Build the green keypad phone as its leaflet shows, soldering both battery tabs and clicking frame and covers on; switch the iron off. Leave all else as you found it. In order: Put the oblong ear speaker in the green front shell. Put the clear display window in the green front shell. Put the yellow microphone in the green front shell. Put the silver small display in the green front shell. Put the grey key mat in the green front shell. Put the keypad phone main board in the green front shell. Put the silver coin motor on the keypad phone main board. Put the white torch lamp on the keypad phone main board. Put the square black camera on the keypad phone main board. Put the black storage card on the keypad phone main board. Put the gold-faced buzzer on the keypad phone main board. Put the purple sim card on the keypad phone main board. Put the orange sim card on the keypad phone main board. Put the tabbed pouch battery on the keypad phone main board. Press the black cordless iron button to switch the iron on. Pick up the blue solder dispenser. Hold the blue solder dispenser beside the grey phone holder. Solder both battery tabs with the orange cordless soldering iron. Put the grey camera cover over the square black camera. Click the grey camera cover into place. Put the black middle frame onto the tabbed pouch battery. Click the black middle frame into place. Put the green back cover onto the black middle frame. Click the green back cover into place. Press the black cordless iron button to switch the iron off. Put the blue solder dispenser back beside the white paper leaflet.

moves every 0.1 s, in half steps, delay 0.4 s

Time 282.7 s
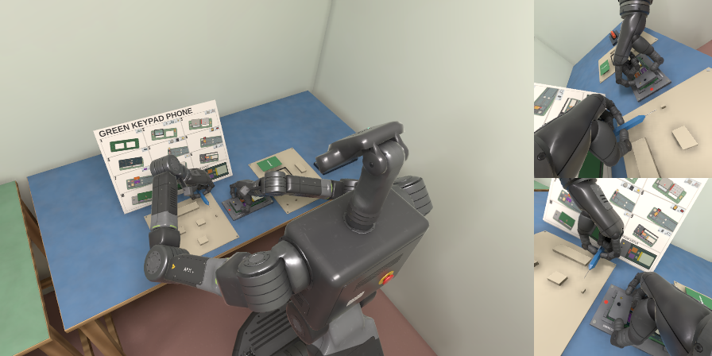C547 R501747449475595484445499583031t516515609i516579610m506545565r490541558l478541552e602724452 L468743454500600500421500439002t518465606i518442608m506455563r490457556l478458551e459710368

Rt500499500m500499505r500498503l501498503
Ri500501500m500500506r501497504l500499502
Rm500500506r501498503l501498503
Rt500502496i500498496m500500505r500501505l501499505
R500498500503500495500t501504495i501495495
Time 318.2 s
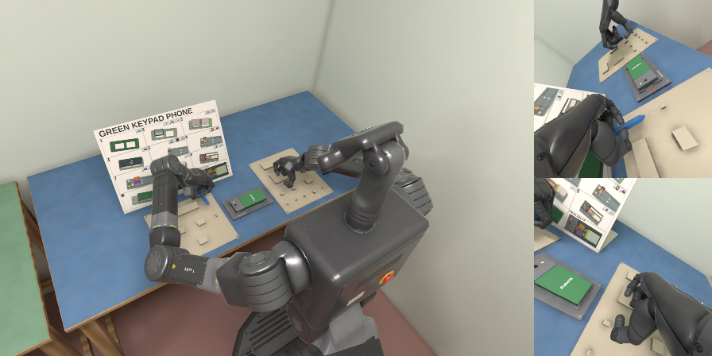C547 R543738475486599490446501584022t517521606i517573607m506544574r490540566l479539560e638712460 L468743454500600500421500439002t518465606i518442608m506455563r490457556l478458551e459710368

R605496562
R606498561
R606498561
R603498558
R595498556
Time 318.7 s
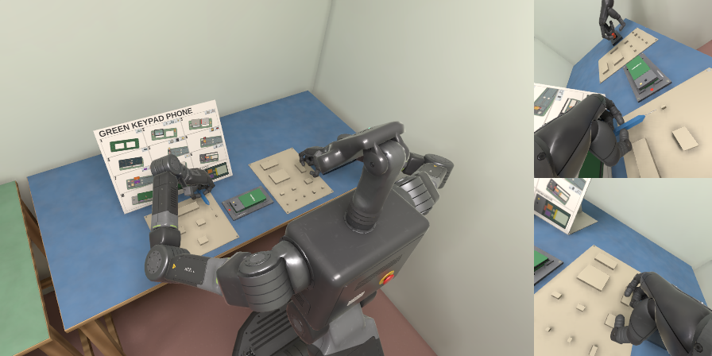C547 R569738490486598490446500584022t517521606i517573607m506544574r490540566l479539560e664694455 L468743454500600500421500439002t518465606i518442608m506455563r490457556l478458551e459710368

R585500549
R564504537
R546508525
R521506512
hold
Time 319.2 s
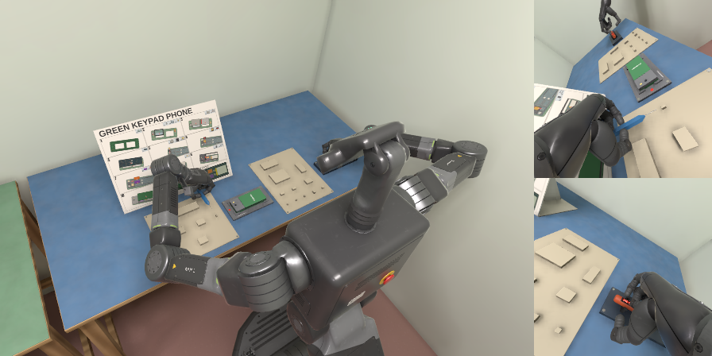C547 R593738504485598490446500584022t517521606i517573607m506544574r490540566l479539560e677672448 L468743454500600500421500439002t518465606i518442608m506455563r490457556l478458551e459710368

hold
hold
hold
hold
R496498495
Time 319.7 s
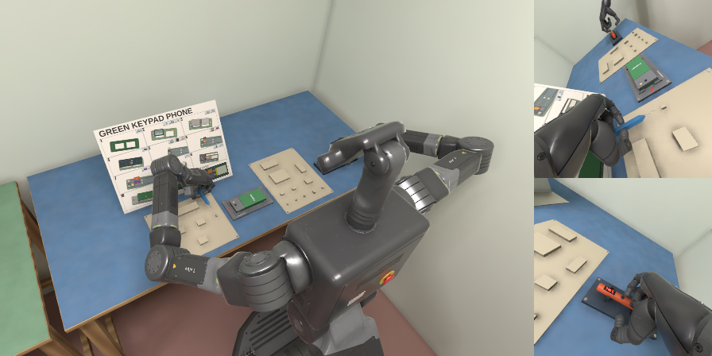C547 R601740509485598490446500584022t517521606i517573607m506544574r490540566l479539560e679667447 L468743454500600500421500439002t518465606i518442608m506455563r490457556l478458551e459710368

hold
hold
R499496497
hold
hold
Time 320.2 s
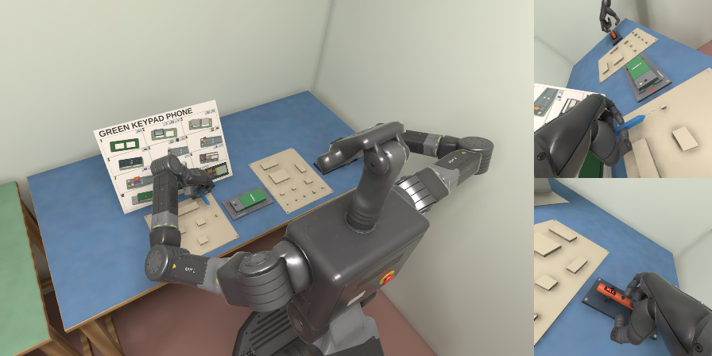C547 R601740509486598491446500584022t517521606i517573607m506544574r490540566l479539560e679667447 L468743454500600500421500439002t518465606i518442608m506455563r490457556l478458551e459710368

hold
hold
hold
hold
hold
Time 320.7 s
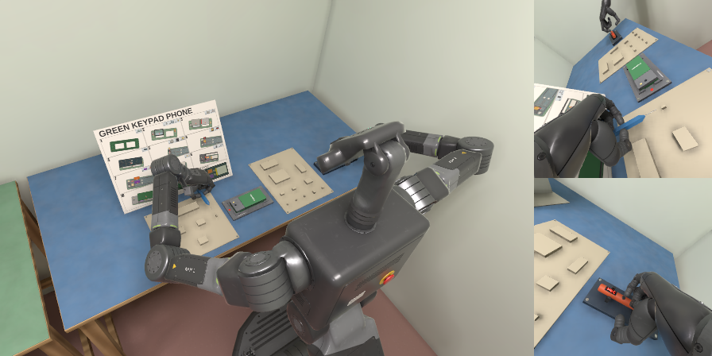C547 R601740509486598491446500584022t517521606i517573607m506544574r490540566l479539560e679667447 L468743454500600500421500439002t518465606i518442608m506455563r490457556l478458551e459710368

R498500499
R500504500500502500500
R500508500
R500510500
R499508497
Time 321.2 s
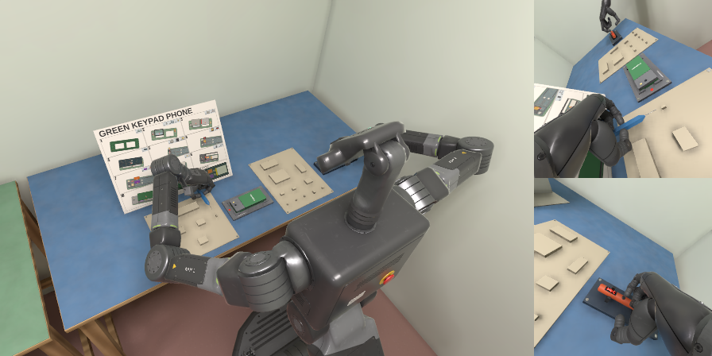C547 R601740509486598491446500584022t517521606i517573607m506544574r490540566l479539560e679667447 L468743454500600500421500439002t518465606i518442608m506455563r490457556l478458551e459710368

R499508497
hold
R499498497i499500500
R499492497
R499488497i499500501
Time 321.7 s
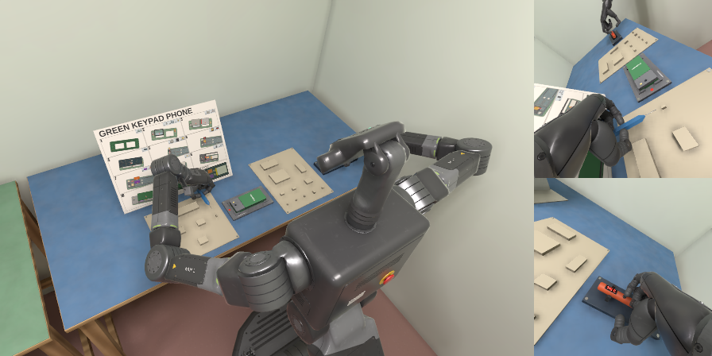C547 R601742509485598491447500585022t517521606i517573607m506544574r490540566l479539560e679668447 L468743454500600500421500439002t518465606i518442608m506455563r490457556l478458551e459710368

R498484499
R498482499
R498482499
R499484497
hold
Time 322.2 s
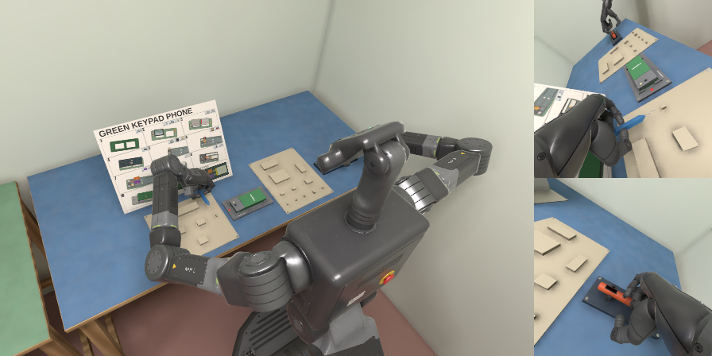C547 R601741509485598491447500585022t517521606i516573608m506544574r490540566l479539560e679668447 L468743454500600500421500439002t518465606i518442608m506455563r490457556l478458551e459710368

hold
hold
hold
hold
R499486497 L491480489500492500500
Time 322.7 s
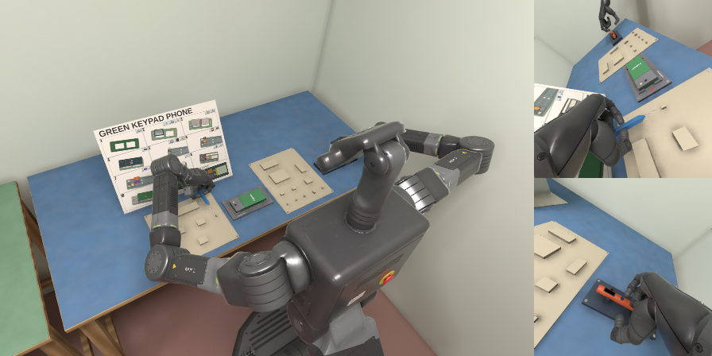C547 R601739509485598491447500585022t517521606i516573608m506544574r490540566l479539560e679666447 L468743454500600500421500439002t518465606i518442608m506455563r490457556l478458551e459710368

R499476497 L478464476498484499500
R499466497 L454460453497476498500
R499468497 L436474434498472496500
R499476497 L421488419496466495500
L415494415496464495500
L416498416496464495500
L416498416498464496500
L415500415498464496500
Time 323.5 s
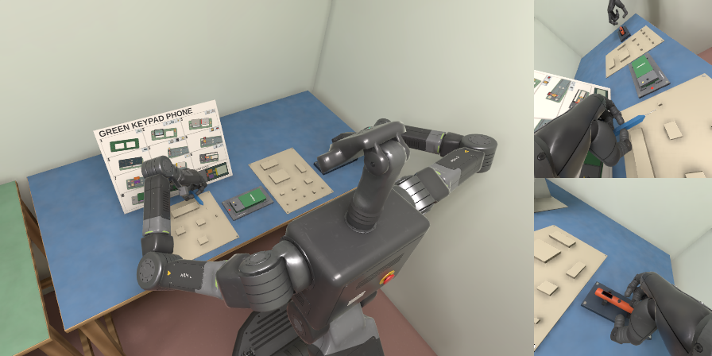C547 R601734509485598491447500585022t517521606i516573608m506544574r490540566l479539560e679663446 L461737447501600499430500429002t518465606i518442608m506455563r490457556l478458551e455709360

L416500416498464496500
L416500416497464493500
L415500415499464494500
L415500415499464494500
L416500416498464496500
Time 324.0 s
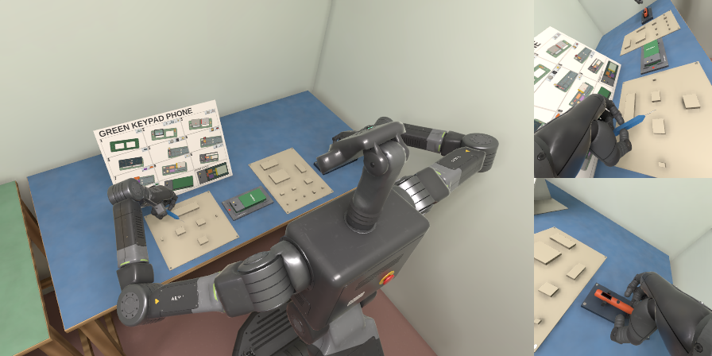C547 R601733509485598491447500585022t517521606i516573608m506544574r490540566l479539560e680663446 L441737427506600497454500411002t518465606i518442608m506455563r490457556l478458551e450707338

L416498416498464496500
L417498414499464494500
L416500416499464494500
L415500415499464494500
L415500415501464496500
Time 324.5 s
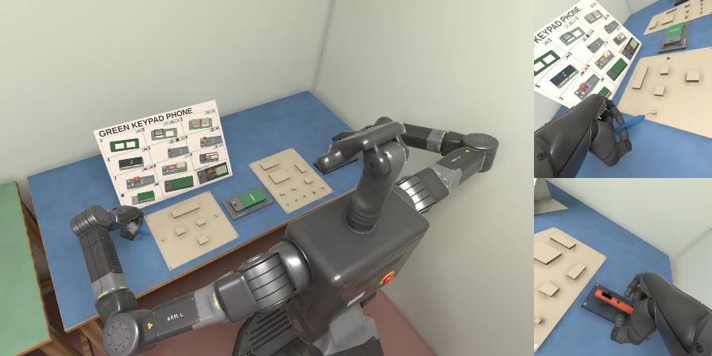C547 R601732509485598491447500585022t517521606i516573608m506544574r490540566l479539560e680663446 L421737407511599499483501401002t518465606i518442608m506455563r490457556l478458551e449702320

L416500416501464496500
L418500417501464496500
L422500422501466496500
L434502433499472497500
L449502447499478497500
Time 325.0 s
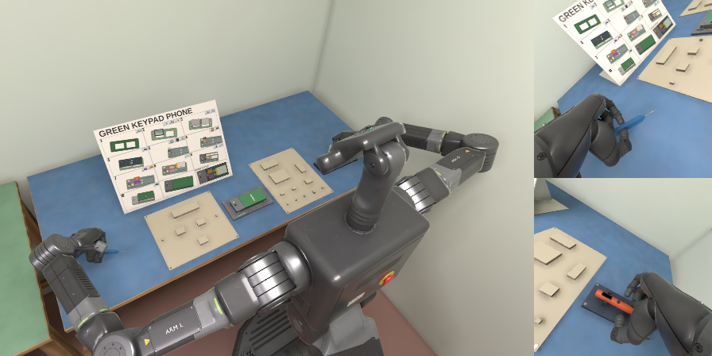C547 R601732509485598491447500585022t517521606i516573608m506544574r490540566l479539560e680663446 L401737387515599503513501401002t518465606i518442608m506455563r490457556l478458551e450697309

L469500470498486499500
L488498490
hold
hold
hold
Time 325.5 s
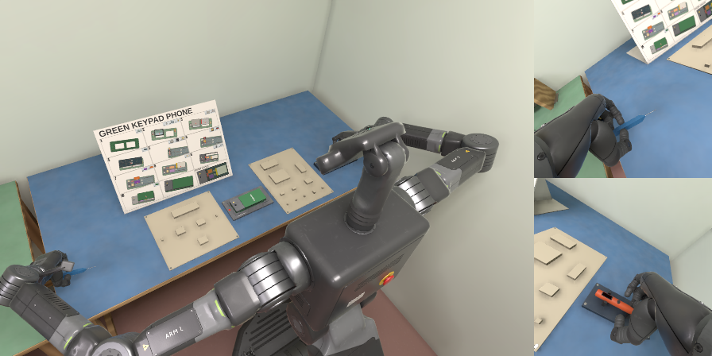C547 R601732509485599491447500585022t517521606i516573608m506544574r490540566l479539560e680663446 L384738369518598508538500407002t518465606i518442608m506455563r490457556l478458551e449693306

L500500500
R501500503
R501500506
hold
hold
hold
